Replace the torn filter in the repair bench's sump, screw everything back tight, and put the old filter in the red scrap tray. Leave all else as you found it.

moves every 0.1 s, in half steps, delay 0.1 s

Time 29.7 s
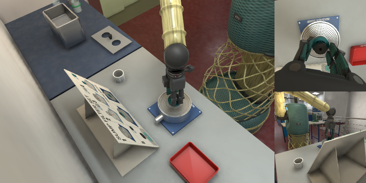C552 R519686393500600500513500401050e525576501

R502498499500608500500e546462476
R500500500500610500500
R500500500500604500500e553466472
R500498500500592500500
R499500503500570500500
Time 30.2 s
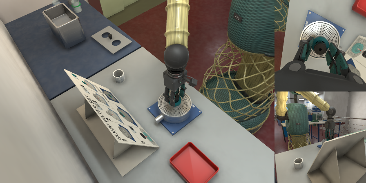C552 R519686393500600500423500437050e539566494

R500500500500534500500
hold
hold
hold
R503498501500474500460e480510513
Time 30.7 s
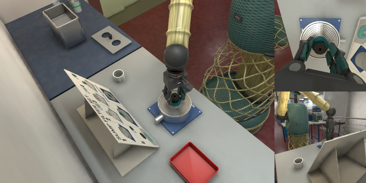C552 R519686393500600500406500465050e544563491

R501498502500446500460
R498500501500420500460
R501500502500400500490e445532529
R500500500500390500490
R501500502500390500490e445542529
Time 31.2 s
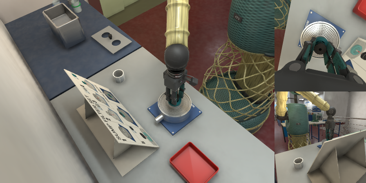C552 R519686393500600500440500420035e535568496

R500500500500390500500
R500500500500390500500e451544528
R500498500500390500500
R498498501500392500500e458544524
R498498501498392501500
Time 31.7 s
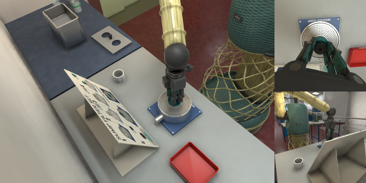C552 R519686393500600500539500408035e522579502

R498498501500392500500e467542518
R498498501500392500500
R498498501498392501500e472540515
R498498501498392501500e472542515
R498498501498394501500
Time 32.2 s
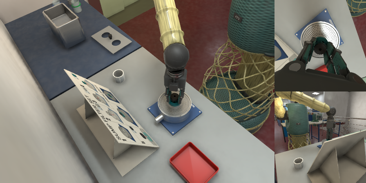C552 R519686393500600500599500485035e513591507

R498498501498396501500e480534510
R498498501498396501500e480538510
R498498501498396501500e482536509
R498498501498396501500
R498498501498396501500e486528508
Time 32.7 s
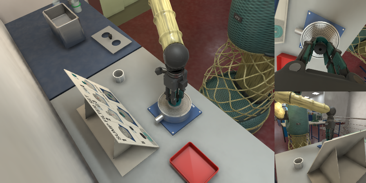C552 R520686393500600501566499575035e508601509

R498498501498398501500e486530508
R498496501498396501500e488528507
R498496501498396501500e489524509
R498496501498396501500e489526509
R498496501498396501500
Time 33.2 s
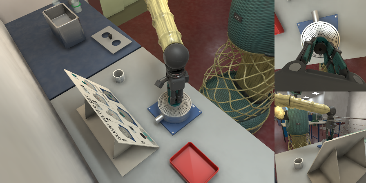C552 R520686393500600501474499597035e505609510

R497496502498400501500e492518510
R497496502498410501500
R497496502497432499500e493516507
R498496501497466499500
hold
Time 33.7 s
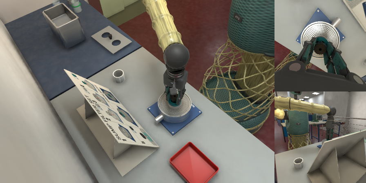C552 R520686393500600501410499544035e504614510

hold
R500500500500500500500
hold
hold
hold
R500500500500500500500
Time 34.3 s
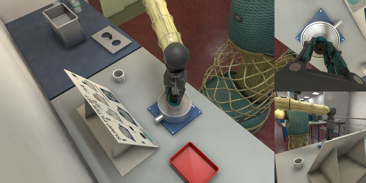C552 R520686393500600501408500539035e503614510

hold
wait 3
R498498501497528499515
R498498501497558499500e500488504
R498496501500580500500
R502496499499596498500e506478499
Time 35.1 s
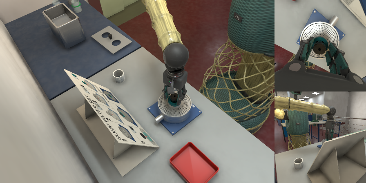C552 R519686393500600500422500563050e504613511

R503498498499604498500e506480499
R501502502500606500500e508478497
R501500502500604500500
R502500499500602500500e510474496
R502498499499604498500
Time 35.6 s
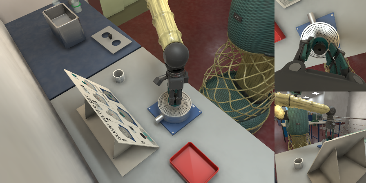C552 R519685393499600500508500600050e506606510

R500500500501604497500e511472495
R500498500501604497500e513472494
R500500500500604500500e515470493
R502498499500602500500
R503500501500602500500e518466491
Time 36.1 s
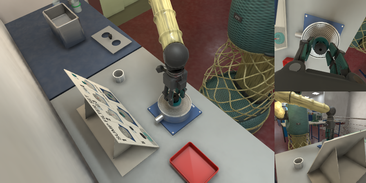C552 R519686393500600500588500548050e509598509

R500500500500604500500
R500500500501608497500e521464492
R500498500501608497500e522464491
R501500502500608500500e526462489
R502500499500608500500
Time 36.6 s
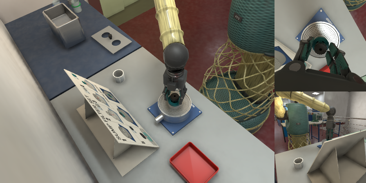C552 R519686393500600500587500451050e515588506

R502498499500608500500e533460484
R500498500500610500500
R501500502501608497500e538458481
R502498499499608498500e539460480
R502500499500610500500
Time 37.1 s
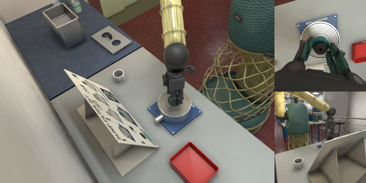C552 R519685393500600500503500400050e524577501

R500500500502608499500e548462475
R500498500500608500500e546464476
R500500500500602500500
R501500502500592500500e548470475
R502500499500570500500
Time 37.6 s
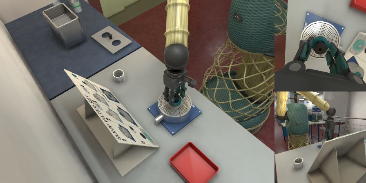C552 R519686393500600500417500444050e538566494

R500498500500534500500
R498498501
hold
hold
R502500499500474500460
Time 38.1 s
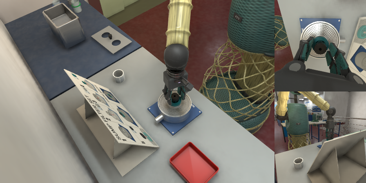C552 R519685393500600500407500465050e543563492

R500500500500446500460e467518518
R498498501500420500460
R501498502500400500490e447534528
R500498500500392500490
R500498500500392500490e447542528
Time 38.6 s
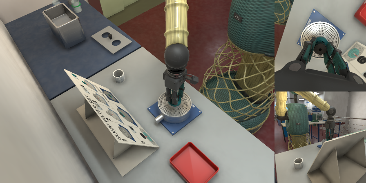C552 R519685393500600500449500414035e534569496

R500498500500390500500
R500496500500390500500e452544525
R500496500500392500500
R500496500500390500500e460544523
R500496500500390500500
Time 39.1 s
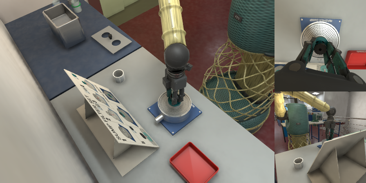C552 R519686393500600500548501412035e522580503

R500494500500392500500e467542518
R500494500498392501500
R498494501500392500500e473540514
R500494500500394500500
R500494500498396501500e479536511
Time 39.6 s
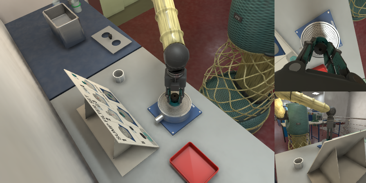C552 R519686393500600500600500496035e513591507

R500494500498396501500
R498492501498396501500e482532509
R498492501498396501500e484532508
R500492500498396501500e486528508
R500492500498396501500e488526507
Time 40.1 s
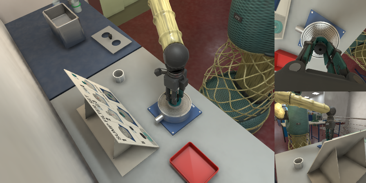C552 R519686393500600501558499581035e508601509

R500492500498398501500e488526507
R498492501498396501500e490524506
R498492501498396501500e492520505
R501496502498396501500e490526504
R502500499498398501500
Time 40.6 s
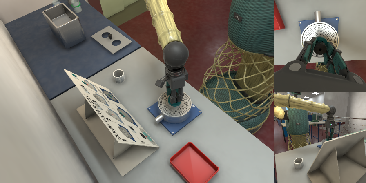C552 R519684393500600500465500594035e505608511

R502502499501400502500e494522501
R503500501501408502500
R503500501500432500500e496518500
R500500500500466500500
hold
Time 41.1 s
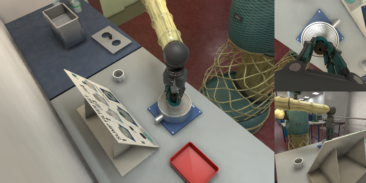C552 R519684393500600500409500541035e503614511

hold
R502500499500500500500
R500494504
R496480517
R488476538500504500500
R479488568500506500500e477490566
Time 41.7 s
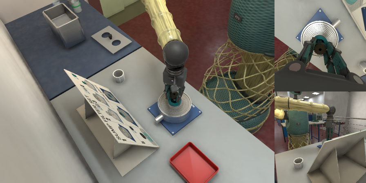C552 R519683394500600500409500540035e503613513

R471506589500508500500e470502587
R468518596500508500500e472504591
R470528592502508499500e475508589
R473540585502508499500e478518582
R476558574502506499500
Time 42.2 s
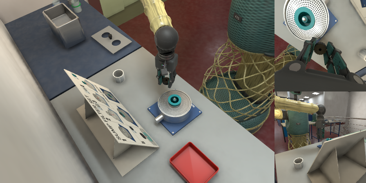C552 R512685416499600499411500547035e496612535

R480574559502504499500
R488580541502504499500e488540533
R494572520e491542515
R498560508e495532503
R499536503
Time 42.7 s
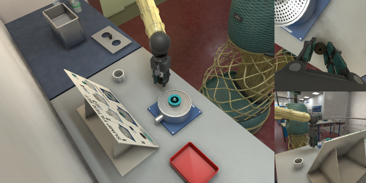C552 R507704431500600500414500550035e492622547

R500520500
R500510500
R500508500
R500504500
hold
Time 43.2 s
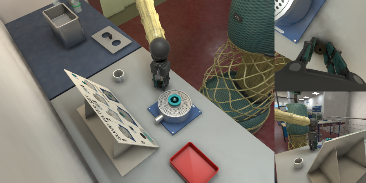C552 R507710431500600500414500550035e492624547

R502500499
hold
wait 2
R500498500500500500537
hold
hold
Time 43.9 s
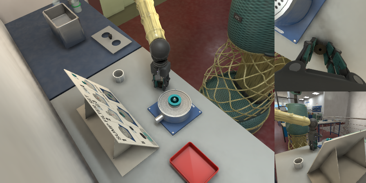C552 R507710431500600500414500550038e492624547

hold
hold
hold
R502490499
R502472499
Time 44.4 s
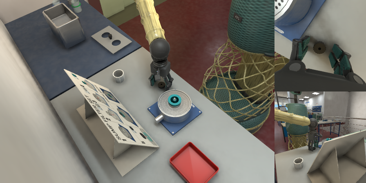C552 R507710431500600500414500550072e492624547

R502448496498500501500e503476508
R504426491495500503500e504468510
R507416474488500507500e507460503
R514420451480500513500e508460497
R521434432471500518500e508472486
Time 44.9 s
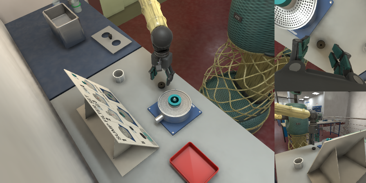C552 R508693427496600493414500550072e493617548

R526450418463500521500e507478481
R529464407458500524500e506486472
R530474404455500526500e507496465
R530486404455500526500e503514463
R528502412458500524500e502524458
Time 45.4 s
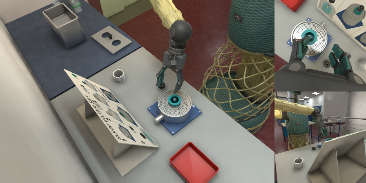C552 R515682403475588460414499551072e495611541

R521514432466500517500e501532464
R513526464482500509500e497532480
R504528491
R500520500
R501512502
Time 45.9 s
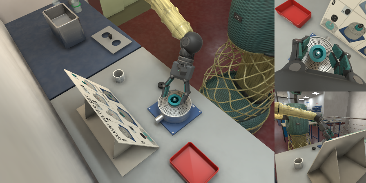C552 R518686391466576444414500551072e495618533

hold
R500502500
hold
hold
hold
R500500500500500500460
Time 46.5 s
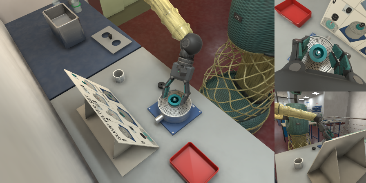C552 R519688391466576444414500551072e495618533

R500500500500500500460
R500500500500500500460
R500500500500500500490
R502490499500500500490
R502470499500500500490e502484503
